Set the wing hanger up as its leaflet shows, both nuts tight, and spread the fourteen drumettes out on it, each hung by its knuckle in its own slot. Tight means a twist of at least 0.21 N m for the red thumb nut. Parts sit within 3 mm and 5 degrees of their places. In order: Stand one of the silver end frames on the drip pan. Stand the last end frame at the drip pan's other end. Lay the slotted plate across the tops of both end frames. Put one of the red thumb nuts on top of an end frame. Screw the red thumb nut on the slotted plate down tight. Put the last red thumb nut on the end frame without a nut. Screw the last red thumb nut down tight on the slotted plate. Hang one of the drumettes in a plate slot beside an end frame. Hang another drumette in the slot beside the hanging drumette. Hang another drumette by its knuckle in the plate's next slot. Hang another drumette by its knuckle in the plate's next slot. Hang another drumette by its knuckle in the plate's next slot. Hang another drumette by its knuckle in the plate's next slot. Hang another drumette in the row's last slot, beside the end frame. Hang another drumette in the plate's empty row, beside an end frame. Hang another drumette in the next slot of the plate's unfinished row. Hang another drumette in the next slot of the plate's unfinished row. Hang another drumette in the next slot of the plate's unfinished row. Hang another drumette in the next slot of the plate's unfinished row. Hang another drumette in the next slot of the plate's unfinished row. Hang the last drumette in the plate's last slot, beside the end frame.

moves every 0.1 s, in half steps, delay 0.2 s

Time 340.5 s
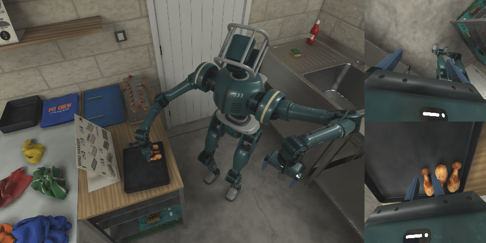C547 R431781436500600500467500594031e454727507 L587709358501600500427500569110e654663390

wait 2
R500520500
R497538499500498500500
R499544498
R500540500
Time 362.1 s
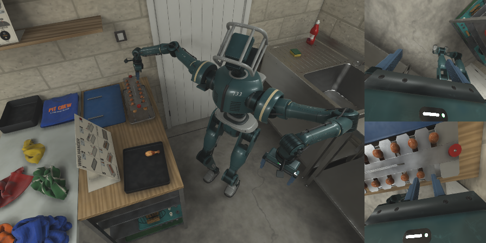C547 R396750609480598493468500595031e477682593 L586709365501600501427500569110e652663398

hold
hold
hold
hold
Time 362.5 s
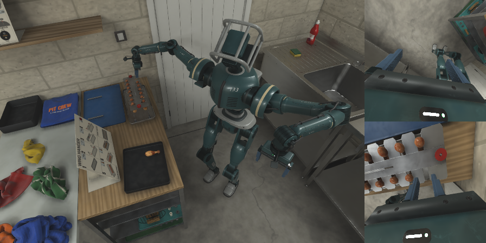C547 R394750614480598493468500595031e475682596 L584709369501600500427500569110e651663401

hold
hold
R501498497
R505486488
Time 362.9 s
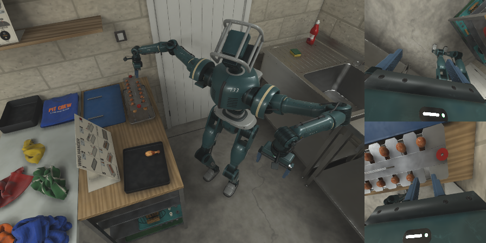C547 R394750613480598493468500595031e475682595 L584709369501600500427500569110e651663401

R510474477499500503500
R517462462500502504500
R523456448498502505500
R529456429498502505500
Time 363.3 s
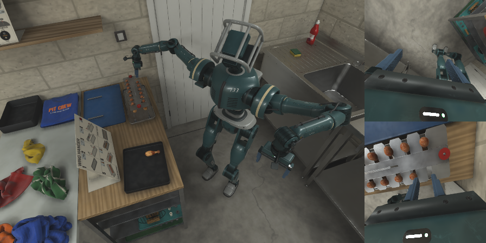C547 R396745609479597493469500595031e480677598 L584709369501600500427500569110e651663401

R533462411498502505500
R538474395498502505500
R538486386497500504500e533470503
R538498382497500504500e522478500
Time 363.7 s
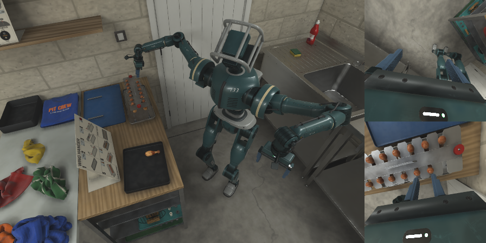C547 R402738593475596493470499595031e490667600 L584709369501600500427500569110e651663401

R538506382496502506500
R538514382
R536518382497502504500
R534526382497500504500e470496486
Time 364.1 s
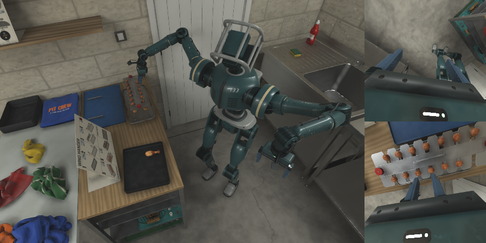C547 R410738568471595492471499596031e493662599 L584709369501600500427500569110e651663401

R534530382497500504500e459506485
R533532384497502504500e445518481
R533536384499502503500e435532479
R533538384499502503500e426552475
